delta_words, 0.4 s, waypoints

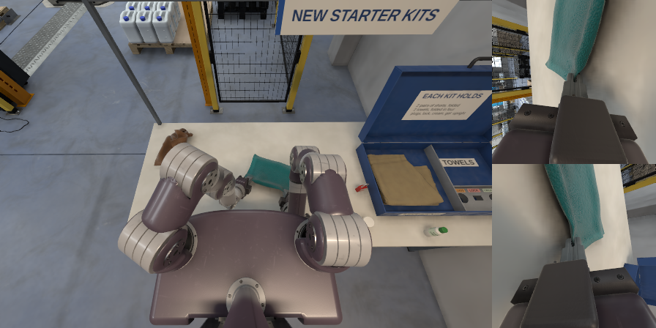R 200 929 331, 4 62 78, 30 -76 58, 4. L 17 927 403, 40 61 69, -13 78 -61, 4. Base. Head 0 62. Camera 1759, 0 88 47, 100 0 0

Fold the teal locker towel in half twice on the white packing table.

R down 1 away 3 tipaway 0 close 4 L down 1 away 3 tipaway 0 close 4 B467512500
